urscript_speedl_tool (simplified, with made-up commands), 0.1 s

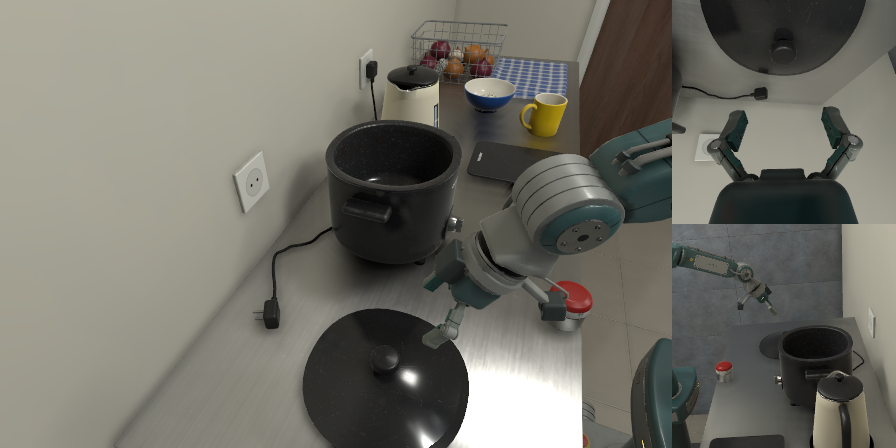R 88 401 290, -49 86 8, -17 0 -99, 69. Camera 572, -4 66 75, 100 6 0

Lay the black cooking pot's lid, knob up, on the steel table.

speedl(in_tool([-0.010, 0.002, -0.051, 0.00, 0.00, 0.00]), a=5)
rq_move(2)
